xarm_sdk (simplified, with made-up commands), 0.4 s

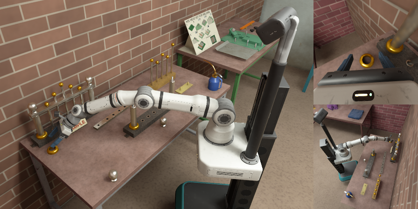R 960 88 862, 67 38 -64, 50 -87 0, 79. Base. Camera 307 1081 1864, 7 -81 -58, -100 -9 1
arm.set_servo_cartesian([959.7, 88.0, 862.0, -179.6, -50.2, 29.5])
arm.set_gripper_position(607)
base.move(0.0, 0.0, 0.0)

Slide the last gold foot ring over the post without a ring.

arm.set_servo_cartesian([966.3, 91.8, 834.9, -179.7, -50.2, 29.5])
base.move(0.2, 0.0, 0.0)
